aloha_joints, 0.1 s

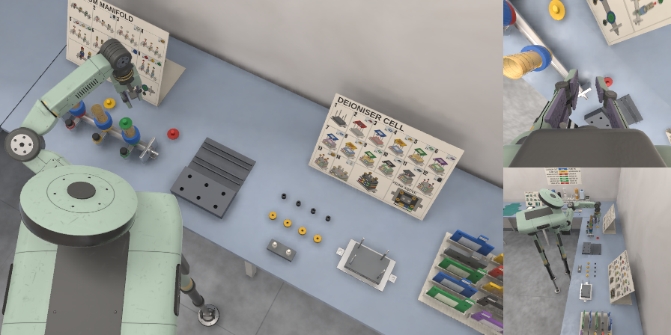R joints -62 113 74 106 64 98 105, 667 32 188, 0 1 -100, 44 -90 -1, 30. Torso joints 603. Base. Camera -268 -394 1771, 40 2 -92, 1 -100 -2
[-1.087, 1.967, 1.293, 1.848, 1.118, 1.716, 1.838, 0.25, 0.603, 0.000, 0.000, 0.000]

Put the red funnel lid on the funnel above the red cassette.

[-1.035, 1.946, 1.323, 1.939, 1.130, 1.652, 1.743, 0.25, 0.603, 0.000, 0.000, 0.000]
